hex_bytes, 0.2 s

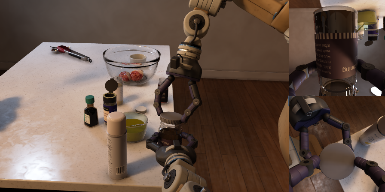R 78 391 716, -24 89 -38, -85 0 53, 53, tips 0 -34 145, 0 35 146. L 75 452 706, -3 15 99, -100 0 -3, 54, tips 0 36 146, 0 -35 146. Camera 581, 1 43 90, 100 -1 0

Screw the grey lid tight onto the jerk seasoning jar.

8187FE8197FF7A9800B35800800800800800800800800800800800800B05800800800800800800
